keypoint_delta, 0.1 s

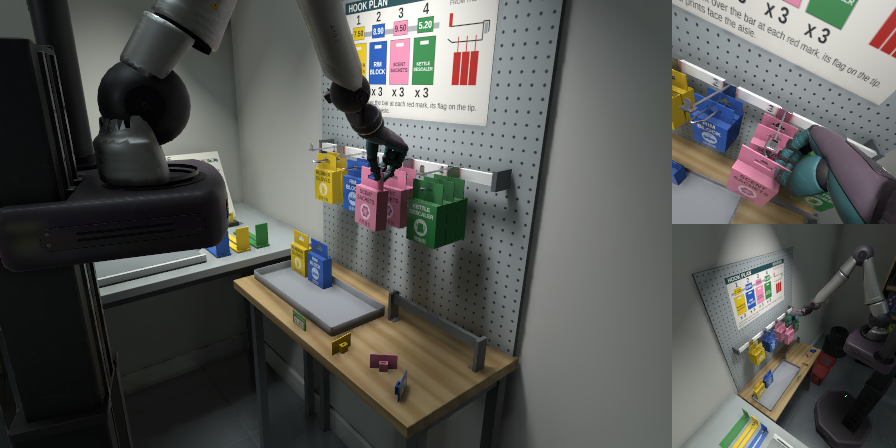R 100 205 988, -6 96 27, 83 -10 55, 0, tips 15 41 124, 24 54 125, 5 53 125, -11 43 56, -22 42 51. Base. Camera 606, 0 31 95, 100 0 0

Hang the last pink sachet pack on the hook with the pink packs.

R501500501500501499500501499t502518493i498491496m500490495r500500500l500500500 B500500500
